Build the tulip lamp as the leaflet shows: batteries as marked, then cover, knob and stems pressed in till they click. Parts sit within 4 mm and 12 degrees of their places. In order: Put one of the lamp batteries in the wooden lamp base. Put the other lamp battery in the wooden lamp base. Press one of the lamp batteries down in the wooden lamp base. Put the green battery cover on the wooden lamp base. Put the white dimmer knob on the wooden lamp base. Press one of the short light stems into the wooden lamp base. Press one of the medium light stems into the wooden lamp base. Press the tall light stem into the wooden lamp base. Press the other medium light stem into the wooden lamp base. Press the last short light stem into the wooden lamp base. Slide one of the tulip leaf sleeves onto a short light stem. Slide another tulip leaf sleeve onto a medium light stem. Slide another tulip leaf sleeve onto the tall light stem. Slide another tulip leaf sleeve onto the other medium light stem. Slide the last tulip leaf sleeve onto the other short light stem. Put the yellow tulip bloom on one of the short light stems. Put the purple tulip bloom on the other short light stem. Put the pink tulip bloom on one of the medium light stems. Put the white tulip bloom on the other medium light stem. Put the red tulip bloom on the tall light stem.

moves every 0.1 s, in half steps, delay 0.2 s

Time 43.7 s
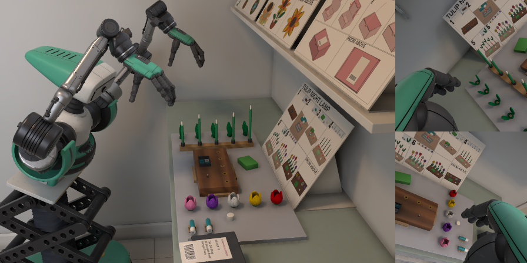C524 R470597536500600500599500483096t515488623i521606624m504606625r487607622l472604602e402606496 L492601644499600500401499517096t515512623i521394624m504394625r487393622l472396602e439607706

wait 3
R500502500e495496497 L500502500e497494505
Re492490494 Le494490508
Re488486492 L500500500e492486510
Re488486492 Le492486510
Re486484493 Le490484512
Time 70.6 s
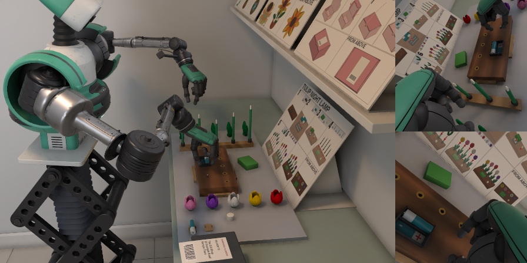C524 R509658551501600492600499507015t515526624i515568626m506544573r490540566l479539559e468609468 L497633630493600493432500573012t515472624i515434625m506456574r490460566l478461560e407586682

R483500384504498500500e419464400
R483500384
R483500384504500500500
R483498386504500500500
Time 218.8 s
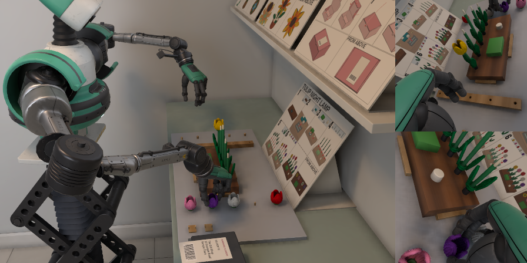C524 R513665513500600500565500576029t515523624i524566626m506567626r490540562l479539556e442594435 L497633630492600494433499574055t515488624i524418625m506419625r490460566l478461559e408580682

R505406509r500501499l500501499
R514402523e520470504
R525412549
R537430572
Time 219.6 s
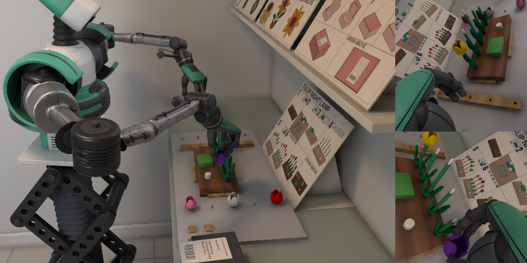C524 R521636528500600500565501576028t515523625i524566626m506567626r490541560l478540555e453588441 L497633630492600494433499574055t515488624i524418625m506419625r490460566l478461559e408580682

R515484530500500498500
R507492513
R502498502
hold
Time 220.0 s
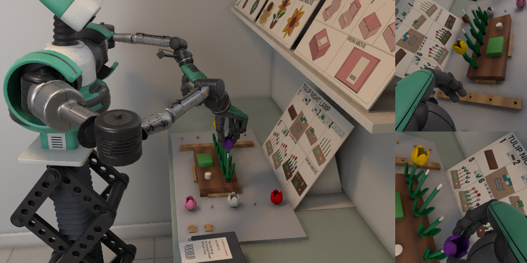C524 R526632538500600499565500576029t515523625i524566626m506567626r490541560l478540555e463587450 L497633630493600494433499574055t515488624i524418625m506419625r490460566l478461559e408580682

hold
R500508498502498498500
R500514498502496496500
R498520498502498496500
R498522500
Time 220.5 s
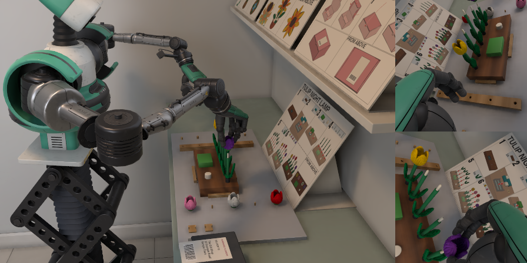C524 R526632538501600500565500576029t515523625i524566626m506567626r490541560l478540555e463588450 L497633630493600494433499574055t515488624i524418625m506419625r490460566l478461559e408580682

R500524500e500500500
R500522500e500502500
R500512500
hold
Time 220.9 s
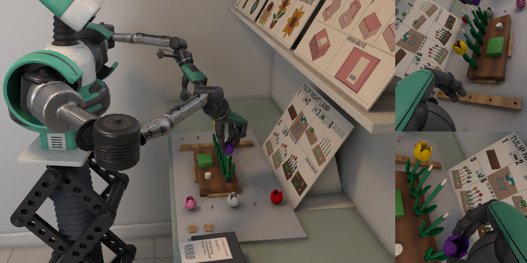C524 R526637538502600501564498577029t515523625i524566626m506567626r490541560l478540555e462589449 L497633630493600494433499574055t515488624i524418625m506419625r490460566l478461559e408580682

hold
Rt500505499i500497499m500498499r500501499
Rt500502500i500499500m500499500r500500499
Rt500499500i500501500m500501500r500499500
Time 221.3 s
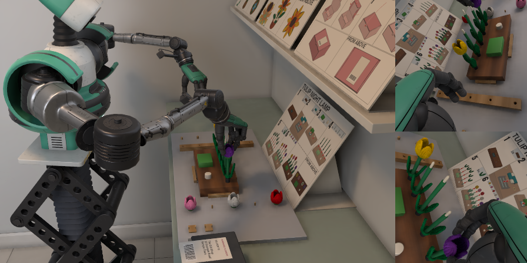C524 R526638538502600501564498577029t515523625i524566626m506567626r490541560l478540555e462590449 L497633630493600494433499574055t515488624i524418625m506419625r490460566l478461559e408580682

Rt500499500i500502500m500502500r500500501
Rt500498500i500502500m500502500
Rt500498500i500503500m500503500
Rt500495500i500507500m500507500r500500501l500500501
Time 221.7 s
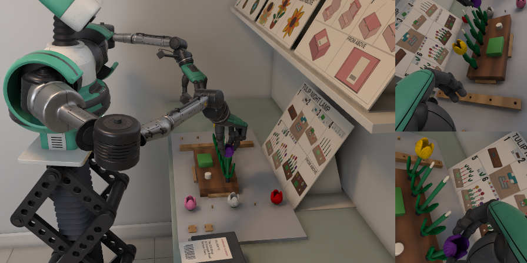C524 R526638538502600501564498577032t515521625i524568626m506568626r490541561l478540555e462590449 L497633630493600494433499574055t515488624i524418625m506419625r490460566l478461559e408580682

Rt500493500i500510500m500509500r500500502l500500502
Rt500496500i500507500r500499503
Rt500499500r500499503l500500502
Ri500500499m500501499r500500502
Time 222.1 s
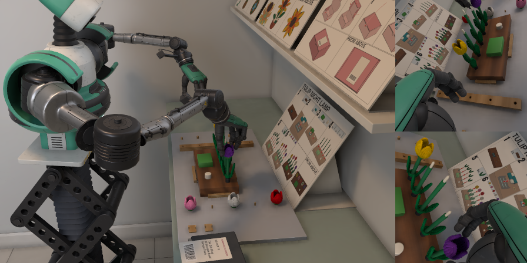C524 R526638538502600501564498577046t515516625i524577626m506576626r490541562l478540556e462590449 L497633630493600494433499574055t515488624i524418625m506419625r490460566l478461559e408580682

Rr500500502l500500501
R500496500l500500501
R500478500
R498456498l501499502
R480448482
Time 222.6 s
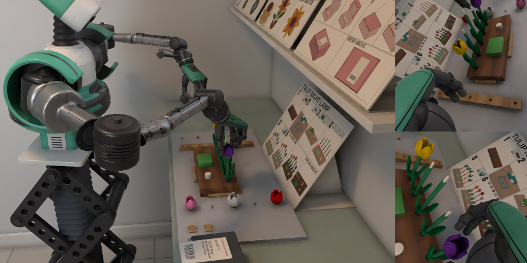C524 R526638538502600501564498577047t515516625i524577625m506578625r490540566l478540558e462590449 L497633630493600494433499574055t515488624i524418625m506419625r490460566l478461559e408580682

R457454464500500502500
R435474444
R422490430498500502500
R417500424
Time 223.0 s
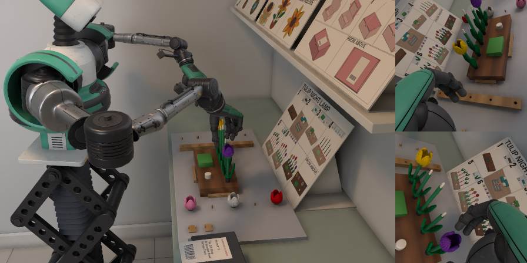C524 R521629533502600501564498576047t515516625i524578625m506578625r490540566l479539560e459586445 L497633630492600494433499574055t515488624i524418625m506419625r490460566l478461559e408580682

R417504426498500504500
R422522432
R431546441
R455578462
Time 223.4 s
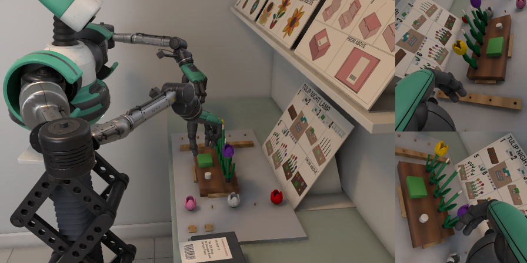C524 R503629517502600500565499576047t515516625i524578625m506578625r490540566l479539560e437584431 L497633630493600494433499574055t515488624i524418625m506419625r490460566l478461559e408580682

R480598482
R494606495500500502500e502518502
R500598498
R500574500
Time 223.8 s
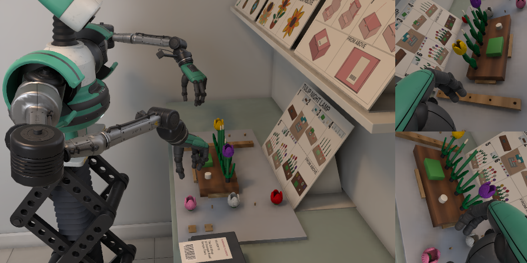C524 R496645512501600500564500576047t515516625i524578625m506578625r490540566l479539560e429586428 L497633630493600494433499574055t515488624i524418625m506419625r490460566l478461559e408580682

R498552500
R498524500
R500508500
hold
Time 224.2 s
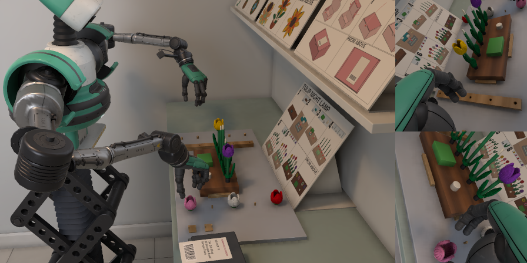C524 R496659512500600500565500576047t515516625i524578625m506578625r490540566l479539560e431589429 L497633630493600494433499574055t515488624i524418625m506419625r490460566l478461559e408580682

hold
hold
R500518500
R500534500500502500500
R500542500
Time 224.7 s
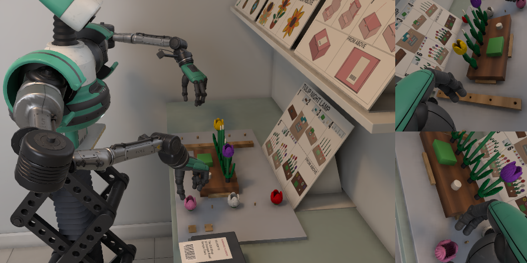C524 R497659512500600500565500576047t515516625i524578625m506578625r490540566l479539560e431589429 L497633630493600494433499574055t515488624i524418625m506419625r490460566l478461559e408580682

R500536498
R500522500
R500508500
hold
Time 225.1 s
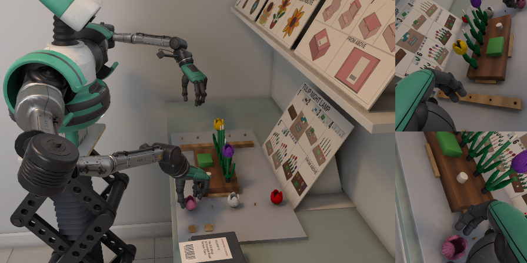C524 R497667512500600500565500576047t515516625i524578625m506578625r490540566l479539560e432592430 L497633630493600494433499574055t515488624i524418625m506419625r490460566l478461559e408580682

hold
Rt500506499i500496500m500495500
hold
Rt500505500i500496500m500496500
Rt500503500i500496500m500496500
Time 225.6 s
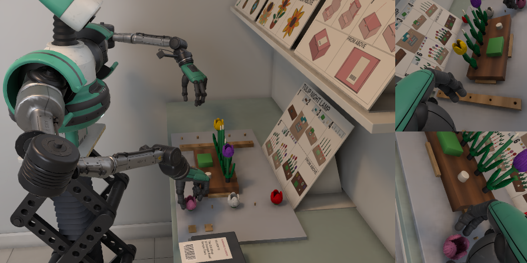C524 R497667512500600500565500576042t515519624i524575625m506576625r490540566l479539560e432592430 L497633630493600494433499574055t515488624i524418625m506419625r490460566l478461559e408580682

Rt500503500i500496500m500496500
Rt500503500i500496500m500496500
Rt500503500i500496500m500496500
Rt500498500i500496500m500496500
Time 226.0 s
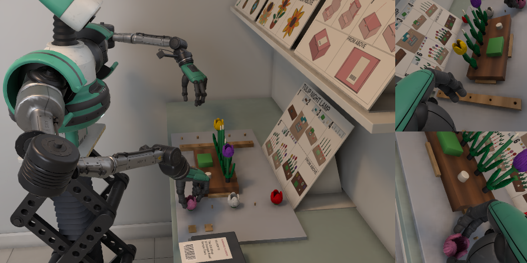C524 R497667512500600500565500576033t515523624i524570625m506570625r490540566l479539560e432592430 L497633630493600494433499574055t515488624i524418625m506419625r490460566l478461559e408580682

Ri500496500m500496500
Rt500503500i499500500m501500500
Rt501508499i499500500m500500499r500501498l500500498
Rr500500497
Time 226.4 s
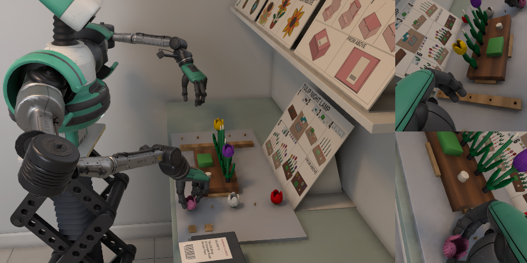C524 R497667512500600500565500576031t515521624i524566625m506566625r490540566l479539560e432592430 L497633630493600494433499574055t515488624i524418625m506419625r490460566l478461559e408580682

R500488502i500498500m500498500r500500497l500500497
R500468504m500498500r500500497
R496450522t500505499i500497499l500500498
R491444553r500501498l500501498
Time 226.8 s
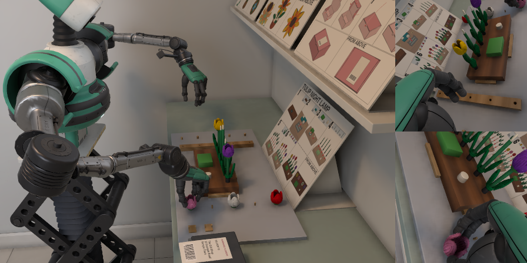C524 R497666512500600500565500576029t515524624i524568626m506568625r490540563l479539557e432592430 L497633630493600494433499574055t515488624i524418625m506419625r490460566l478461559e408580682

R488444579
R489444593e565508530
R495442598
R500442600
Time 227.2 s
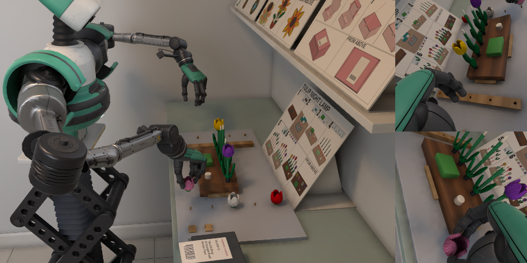C524 R495654525500600500565500576029t515524624i524568625m506568625r490541560l478540555e440592433 L497633630493600494433499574055t515488624i524418625m506419625r490460566l478461559e408580682

R515444600
R529446597
R545448593500498500500e587492579
R558452588e579484582
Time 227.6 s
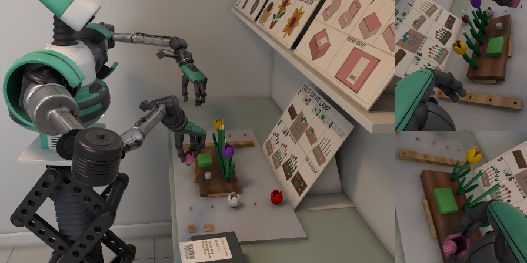C524 R496644543500600500565500576029t515524624i524568625m506568625r490541560l478540555e452594442 L497633630493600494433499574055t515488624i524418625m506419625r490460566l478461559e408580682

R566456583
R571454581
R569458577
R567458575
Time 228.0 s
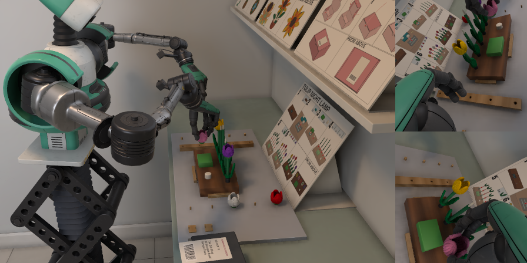C524 R508634561500600499565501576029t515524624i524568625m506568625r490541560l478540555e469592458 L497633630493600494433499574055t515488624i524418625m506419625r490460566l478461559e408580682

R556466562
R542474544
R526486525
R511494509
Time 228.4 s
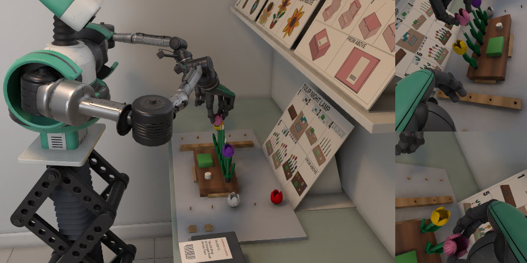C524 R520627575499600499565501576029t515524624i524568625m506568625r490541560l478541555e477589475 L497633630492600494433499574055t515488624i524418625m506419625r490460566l478461559e408580682

hold
hold
R500500500
hold
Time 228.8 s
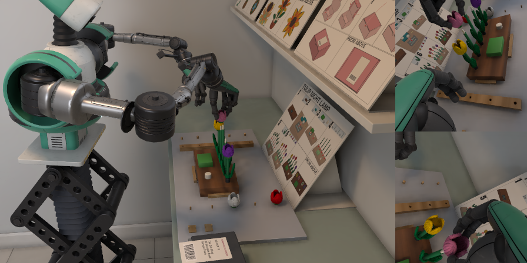C524 R523626577500600500565500576029t515524624i524568625m506568625r490541560l478541555e479588479 L497633630493600494433499574055t515488624i524418625m506419625r490460566l478461559e408580682

R500506498502498496500
R498514496505496494500
R498522496502496496500
R500524498
R500524500
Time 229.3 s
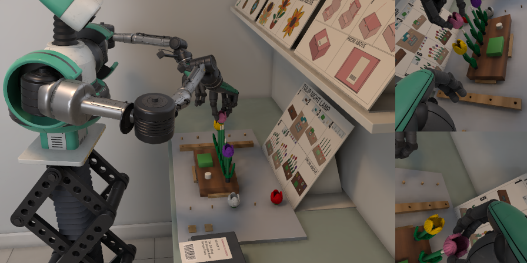C524 R523627577502600501564498577029t515524624i524568625m506568625r490541560l478540555e478589478 L497633630493600494433499574055t515488624i524418625m506419625r490460566l478461559e408580682

R500522500e498504498
R500512500
hold
hold
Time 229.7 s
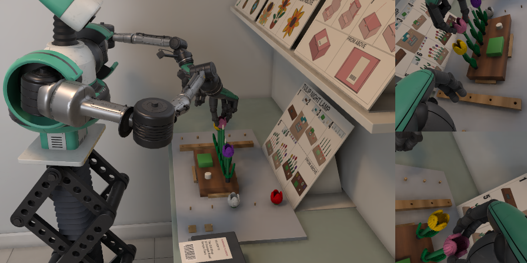C524 R523632576502600501563497578029t515524624i524568625m506568625r490541560l478541555e478591477 L497633630493600494433499574055t515488624i524418625m506419625r490460566l478461559e408580682

R500500500t500503500i500498500
Rt500501500i500499500m500499500
Rt500499500i500501500m500501500
Rt500499500m500502500
Rt500498500i500502500m500503500
Rt500498500i500503500m500503500
Rt500495500i500506500m500507500r500500501l500500501
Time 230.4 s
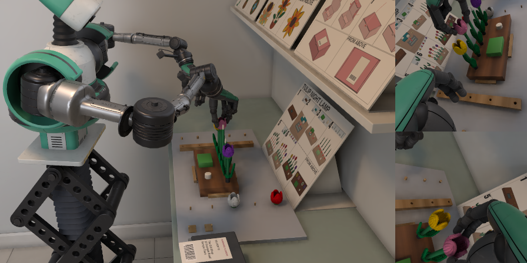C524 R523632576503600501563497578032t515522624i524569625m506569625r490541560l478540555e478591477 L497633630493600494433499574055t515488624i524418625m506419625r490460566l478461559e408580682

Rt500495500i500507500m500507500r500500502l500500502
Rt500496500r500499504
Rl500500502
hold
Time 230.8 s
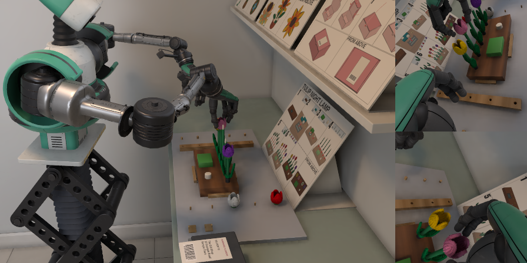C524 R523632576503600501563497578044t515518624i524576625m506577625r490541562l478540556e478591477 L497633630493600494433499574055t515488624i524418625m506419625r490460566l478461559e408580682

Rr500500502l500500501
R500496500l501499502
R500478498
R501460490
R504460458
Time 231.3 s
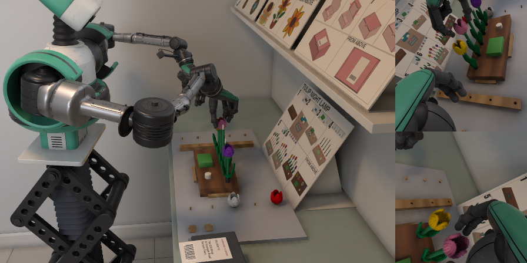C524 R523632576503600501563497578046t515516624i524577625m506578625r491540566l479540559e478591477 L497633630493600494433499574055t515488624i524418625m506419625r490460566l478461559e408580682

R507476422
R510490394500502502500
R509498386e460496418
R511500387498502504500e455494421
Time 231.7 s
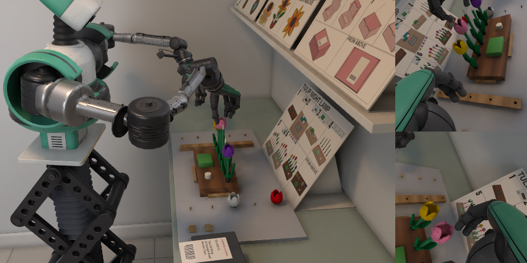C524 R524625566503600501563497578046t515516624i524577625m506578625r491540566l479539559e476589471 L497633630493600494433499574055t515488624i524418625m506419625r490460566l478461559e408580682

R511500389e453494427
R511498389
R511500389
R511500389500502502500
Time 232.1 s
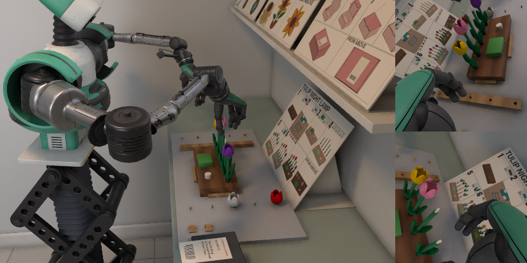C524 R526625544502600501564499577046t515516624i524577625m506578625r491540566l479539559e467588455 L497633630492600494433499574055t515488624i524418625m506419625r490460566l478461559e408580682

R511508391
R509534406498502502500
R507564428
R504592460e477520488
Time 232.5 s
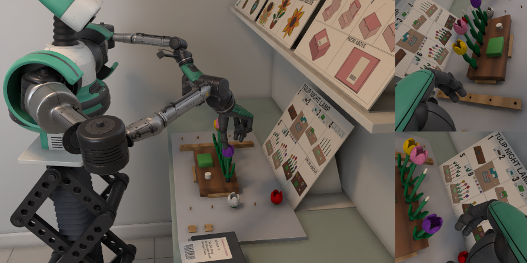C524 R528628519501600500565499576046t515516624i524577625m506578625r491540566l479539559e454589442 L497633630493600494433499574055t515488624i524418625m506419625r490460566l478461559e408580682

R502604484e490524499
R500606500
R500600502
R500576500
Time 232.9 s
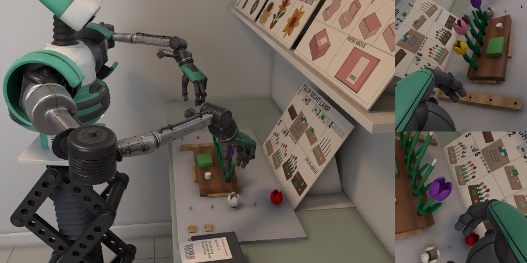C524 R529645514500600500565500576046t515516624i524577625m506578625r491540566l479539559e451592440 L497633630493600494433499574055t515488624i524418625m506419625r490460566l478461559e408580682

R498550500
R500522500
hold
R500500500
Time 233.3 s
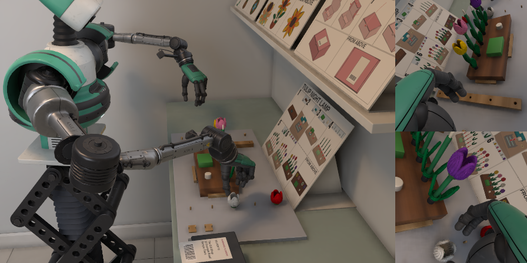C524 R529659514500600500565500576046t515516624i524577625m506578625r491540566l479539559e451598442 L497633630492600494433499574055t515488624i524418625m506419625r490460566l478461559e408580682

hold
hold
R500516500
R500534500500502500500
R498544502
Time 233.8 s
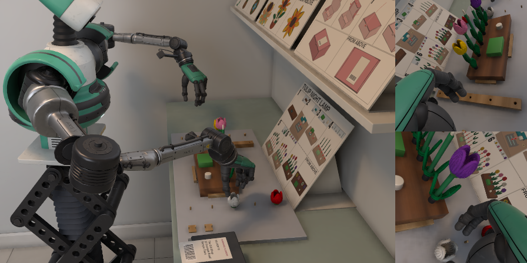C524 R529659514501600500565500576046t515516624i524577625m506578625r491540566l479539559e451598442 L497633630493600494433499574055t515488624i524418625m506419625r490460566l478461559e408580682

R498536500
R500522500
hold
R500500500
